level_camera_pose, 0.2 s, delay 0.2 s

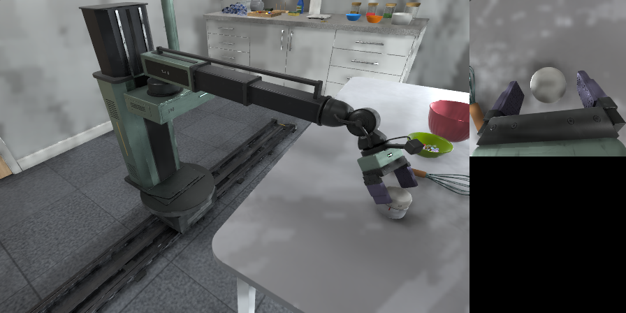R 380 435 456, 37 71 -60, -86 0 -52, 94. Camera 496, -1 58 81, 100 2 0
R595609364537571440414500448094

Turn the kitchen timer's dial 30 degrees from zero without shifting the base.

R586607380538568438414500448094
